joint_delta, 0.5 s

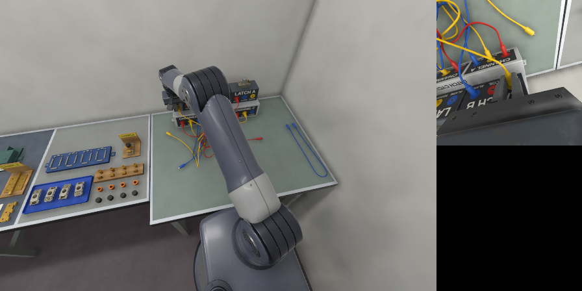R joints -19 62 46 -5 58 20, 702 199 138, 25 0 -97, -1 100 0, 11. Torso joints 538. Base. Camera 12 139 753, 56 -12 -82, -20 -98 0

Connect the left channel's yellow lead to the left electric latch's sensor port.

R504526449502521493489 B500500500
